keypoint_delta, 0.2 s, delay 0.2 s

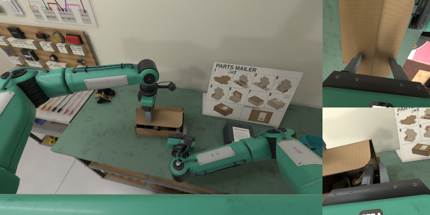R 97 553 353, 14 9 99, 99 2 -14, 16. L -48 498 386, -1 100 -7, -11 -7 -99, 75. Base. Head 0 50. Camera 668, 0 77 64, 100 0 0

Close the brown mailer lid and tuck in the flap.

R553426498470595470470592480 L500501500501500505499499496 B500500500
